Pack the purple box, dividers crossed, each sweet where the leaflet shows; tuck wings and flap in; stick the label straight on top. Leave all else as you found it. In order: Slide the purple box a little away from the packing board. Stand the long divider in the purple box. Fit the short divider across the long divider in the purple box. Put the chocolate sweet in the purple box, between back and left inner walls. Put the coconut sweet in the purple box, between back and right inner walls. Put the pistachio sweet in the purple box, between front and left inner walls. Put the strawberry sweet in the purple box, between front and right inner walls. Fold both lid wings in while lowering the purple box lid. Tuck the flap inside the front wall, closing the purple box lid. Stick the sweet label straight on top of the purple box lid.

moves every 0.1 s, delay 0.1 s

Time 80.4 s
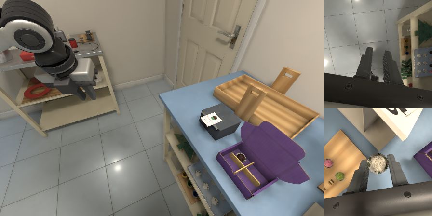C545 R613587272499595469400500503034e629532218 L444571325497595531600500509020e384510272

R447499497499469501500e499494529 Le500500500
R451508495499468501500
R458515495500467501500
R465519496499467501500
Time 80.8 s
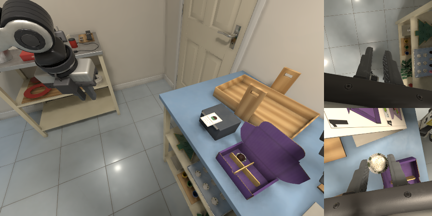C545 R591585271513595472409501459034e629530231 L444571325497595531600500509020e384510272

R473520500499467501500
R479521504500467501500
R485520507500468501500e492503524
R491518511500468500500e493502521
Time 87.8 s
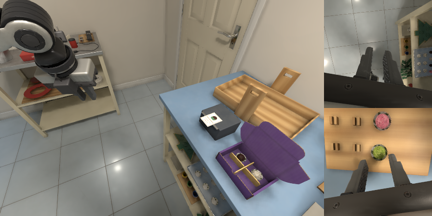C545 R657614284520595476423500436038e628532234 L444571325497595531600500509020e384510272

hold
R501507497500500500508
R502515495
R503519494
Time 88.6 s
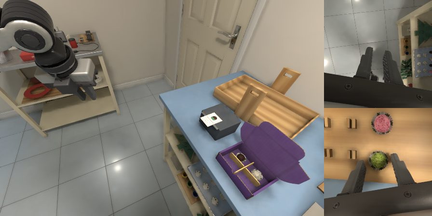C545 R658623281520595476423500436046e628534235 L444571325497595531600500509020e384510272

hold
hold
R500500500500500500497
hold
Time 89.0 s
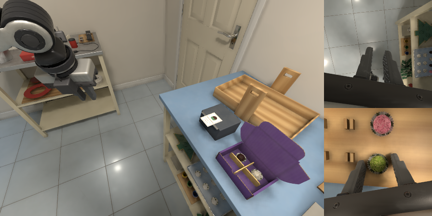C545 R658625281520595476423500436046e628535236 L444571325497595531600500509020e384510272

R500500500500500500497
hold
R500500500500500500497
hold
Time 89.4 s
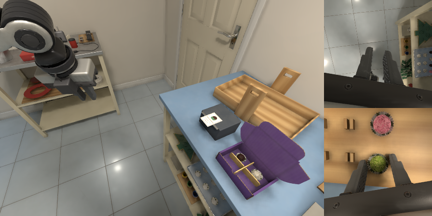C545 R658625281520595476423500436040e628535236 L444571325497595531600500509020e384510272

R500500500500500500497
hold
R500500500500500500497
hold
hold
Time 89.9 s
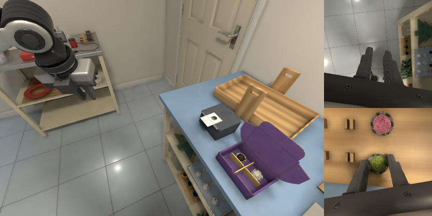C545 R658625281520595476423500436034e628535236 L444571325497595531600500509020e384510272

hold
R500491500
R499480500
R493467500500498500500
R485459501500495500500
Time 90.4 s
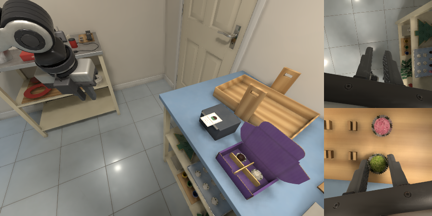C545 R658620281520595476423500436034e628534234 L444571325497595531600500509020e384510272

R473457501500491500500
R462458502500487500500
R457459502499486500500
R455461502499486500500
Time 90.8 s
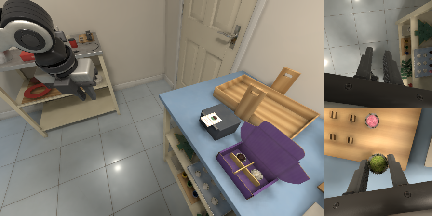C545 R645601281523595480434501425034e629532223 L444571325497595531600500509020e384510272

R453463502499485500500
R451465503499485500500
R449467503500484501500
R448469504500484501500
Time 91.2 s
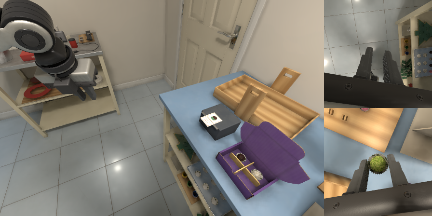C545 R622584283528595487455501411034e629531221 L444571325497595531600500509020e384510272

R446473504499483500500
R444478505499482500500
R441485507499480501500e495483535
R440492508499479501500e491478541
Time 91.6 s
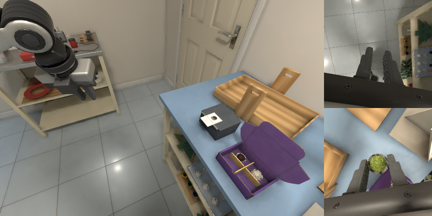C545 R602575284531595493476501403034e629528229 L444571325497595531600500509020e384510272

R441504510499478500500e488481546
R444517512499478501500
R450531514499479501500
R457541514500480501500
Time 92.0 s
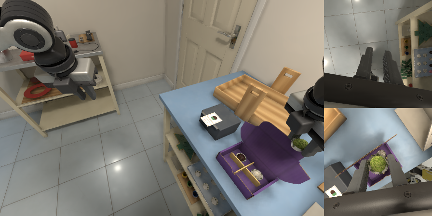C545 R579578289532595502507500400034e624521248 L444571325497595531600500509020e384510272

R465549514500482501500
R472553514500484501500
R479553513500486501500e481519528
R484549512500489501500e484520522
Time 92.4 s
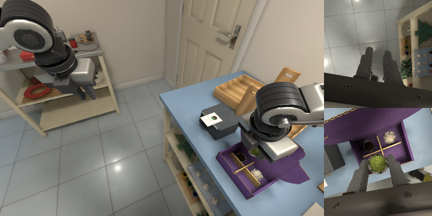C545 R565598295530595510532500405034e615526265 L444571325497595531600500509020e384510272

R489538509500492501500
R492526505500494501500
R496513503
hold
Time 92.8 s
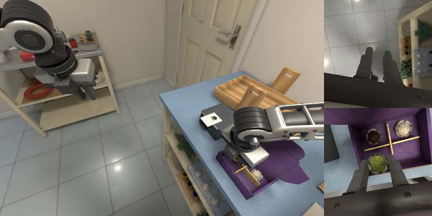C545 R561613299528595513542500409034e610533272 L444571325497595531600500509020e384510272

hold
hold
R501508500
R502515501500501500500
R501520501
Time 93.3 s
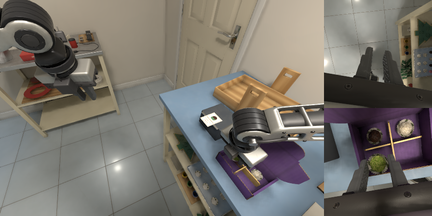C545 R561614299528595513542500409034e610534272 L444571325497595531600500509020e384510272

R501520501
R501520500
R500518500
R499513501
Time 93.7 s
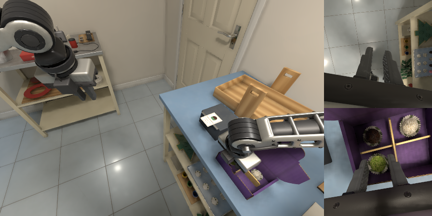C545 R562623299528595513541500409034e608539273 L444571325497595531600500509020e384510272

R499508501
R500504501
hold
hold
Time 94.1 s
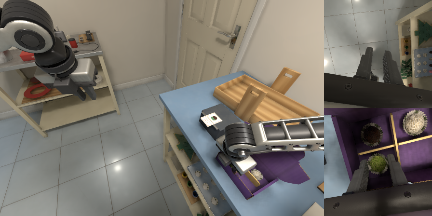C545 R561627300528595513541500409034e607541274 L444571325497595531600500509020e384510272

hold
R500500500500500500504
hold
R500496500
R500489499
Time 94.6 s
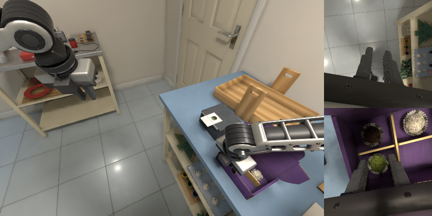C545 R561627300528595513541500409038e607541274 L444571325497595531600500509020e384510272

R500481500
R500475500
R501467499499502500500e506481496
R504456497499504500500e509475492
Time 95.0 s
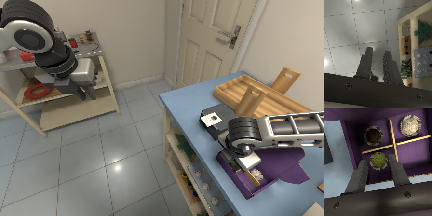C545 R561620299528595513541500409038e609538273 L444571325497595531600500509020e384510272

R509447493500508500500e512472485
R514444489500512500500
R521445486500515500500
R528446485500518499500
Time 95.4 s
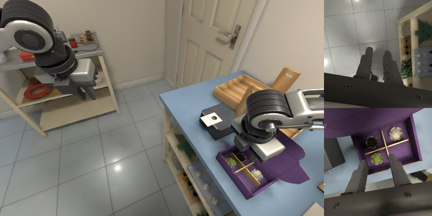C545 R565598297529595510531500405038e614526266 L444571325497595531600500509020e384510272

R536454484499520499500
R544462484499522500500
R552472484499524500500
R557482484499525499500
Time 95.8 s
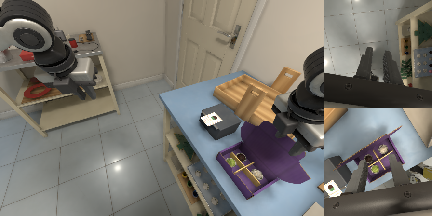C545 R579578290530595501503500400038e623521250 L444571325498595531600500509020e384510272

R559493484500525499500
R560503485500524499500
R560511486499523499500
R559517487499522499500
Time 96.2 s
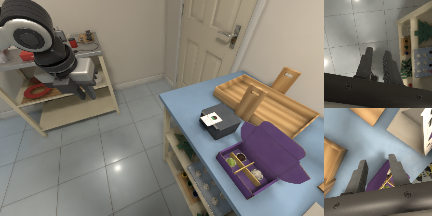C545 R604573283529595491468500405038e629527229 L444571325498595531600500509020e384510272

R558523488500522499500
R556527488500521499500
R554531488500520499500
R552535488500519499500
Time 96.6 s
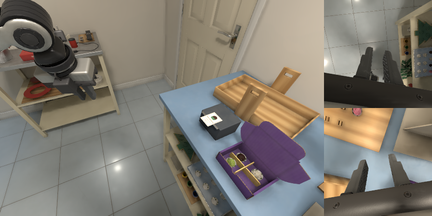C545 R628582278524595481440499420038e629532218 L444571325498595531600500509020e384510272

R549538488500519499500
R547541488500519499500
R543543489500517499500
R539542490500515499500
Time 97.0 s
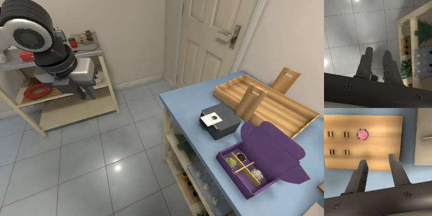C545 R648598273517595475420499440038e629533216 L444571325497595531600500509020e384510272

R531536491500513499500
R522526493500509499500
R513516496500505499500e501499510
Re501498505
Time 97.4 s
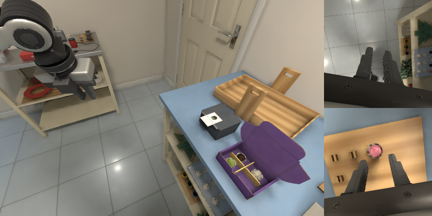C545 R661612269512595472410499457038e629534223 L444571325497595531600500509020e384510272

R502501500
R501500500
hold
R500504499500500500508
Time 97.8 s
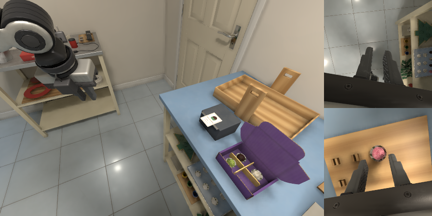C545 R663614269513595472409500458038e629534224 L444571325497595531600500509020e384510272

R501511497
R502517495
R503519495
R502518495
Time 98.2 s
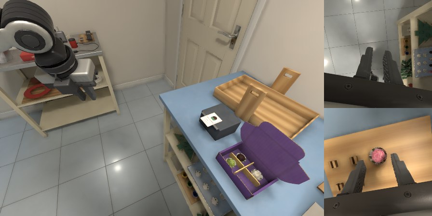C545 R663619268513595472409499458046e629534225 L444571325497595531600500509020e384510272

R502516496
R502511496
R501505498
R500501500
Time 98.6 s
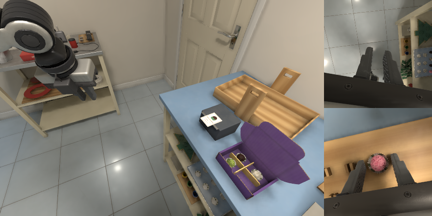C545 R664625266512595471409499458046e629535227 L444571325497595531600500509020e384510272

hold
hold
R500500500500500499497
R500500500500500499496
hold
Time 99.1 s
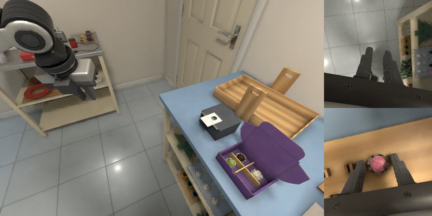C545 R664626266513595472409500458045e629535227 L444571325497595531600500509020e384510272

R500500500500500501497
hold
R500500500500500500497
hold
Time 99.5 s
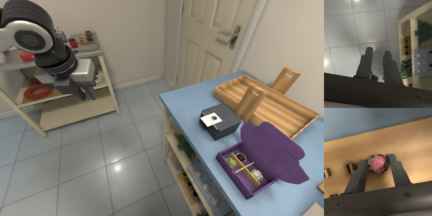C545 R664626266513595472409500458039e629535227 L444571325497595531600500509020e384510272

R500500500500500500497
hold
hold
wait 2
R500490500
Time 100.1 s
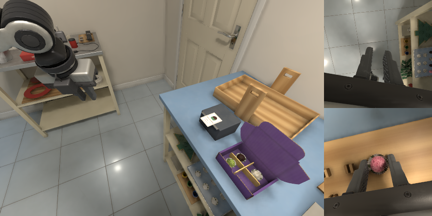C545 R664626266513595472409500458035e629535227 L444571325497595531600500509020e384510272

R499478501
R494465503500497500500
R487457506500493500500
R476453510500489500500
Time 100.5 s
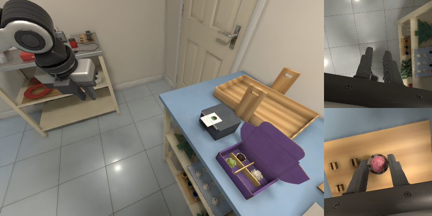C545 R662615267514595472411500455035e629534222 L444571325497595531600500509020e384510272

R467453513500485500500
R462454514500482500500
R458457514499482500500
R454461513499482500500
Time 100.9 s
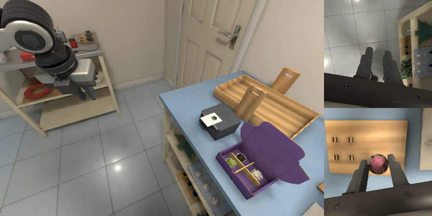C545 R648595272520595477423501436035e629533214 L444571325497595531600500509020e384510272

R451464513499481500500
R449467513499481501500
R446471512499480501500
R443476511500480501500
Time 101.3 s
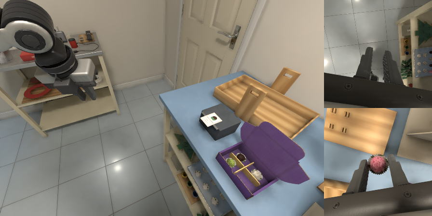C545 R628580278526595483443500418035e629532216 L444571325497595531600500509020e384510272

R441480511500479501500
R440486510499479501500e498487533 Le500501500
R439494510499478500500e496485539
R439504509500477500500e493486542
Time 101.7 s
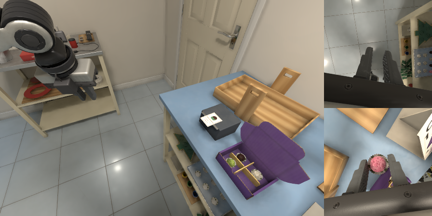C545 R603572282530595491471501404035e629528227 L444571325497595531600500509020e384510272

R439516507499476501500e491489544
R445529504499476501500e487493544
R453540503499476501500e485503542
R463550501499478501500e488513535
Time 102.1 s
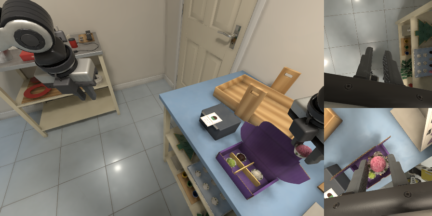C545 R579580285532595502506500400035e625523246 L444571325497595531600500509020e384510272

R472556499500480502500e490520526
R482558497500483501500e492523519
R488554497500485501500e493523513 Le500503500
R493541497500489501500
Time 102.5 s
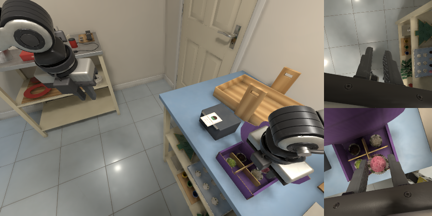C545 R569602285530595510533500406035e620530258 L444570325497595531600500509020e384510272

R495527498500493501500
R498514499
hold
hold
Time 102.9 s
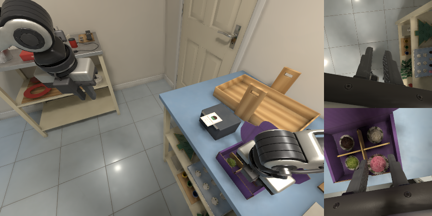C545 R567613284528595513541500409035e618536261 L444571325497595531600500509020e384510272

hold
Re498494503
R499500500e496488507
Re495484509
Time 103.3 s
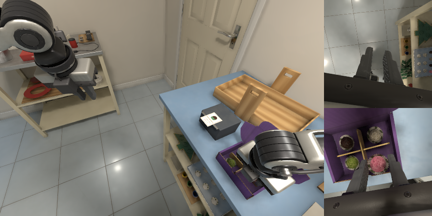C545 R567613284528595513541500409035e618536261 L444571325497595531600500509020e384511272

Re494482509 Le500499499
Re492481510
hold
hold
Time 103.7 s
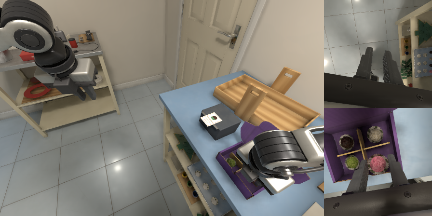C545 R567613284528595513541500409035e615528265 L444571325497595531600500509020e384510272

hold
R501500500
hold
hold
R501506501
